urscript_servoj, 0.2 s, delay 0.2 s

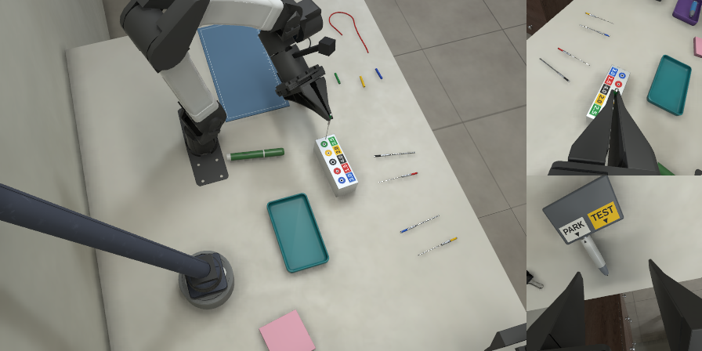R joints -1 24 74 81 87 0, 398 -297 127, 2 5 -100, 1 100 5, 75. L joints -20 -12 137 57 33 88, 298 209 142, 27 -80 -54, -95 -32 0, 3. Camera 42 -234 918, 12 41 -90, 96 -29 0
servoj([-0.0136, 0.4168, 1.2926, 1.4149, 1.5246, -0.0051]) # right
rq_move(0) # right
servoj([-0.3495, -0.2092, 2.3934, 0.9973, 0.5759, 1.5284]) # left
rq_move(246) # left

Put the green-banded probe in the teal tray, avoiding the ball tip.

servoj([-0.2750, -0.2369, 2.3777, 1.0024, 0.6180, 1.4308]) # left
rq_move(255) # left
